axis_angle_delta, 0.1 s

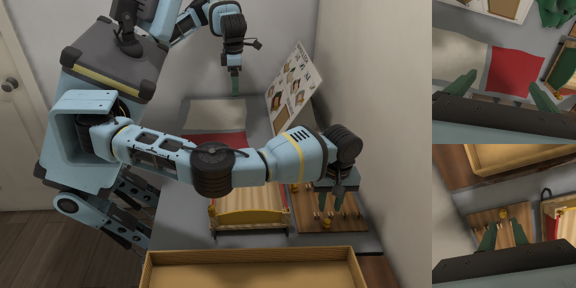R 665 -332 854, -1 0 -100, -100 2 1, 31. L 437 130 1010, -1 1 -100, -1 -100 -1, 110. Base. Camera 408 -961 1527, -4 81 -58, 100 0 -7

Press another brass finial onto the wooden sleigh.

right position: 0.0 -0.1 -2.0; rotation: -0.27 -0.96 -0.03 0.5
left position: 0.0 0.0 0.0
base: 0.0 0.0 0.0
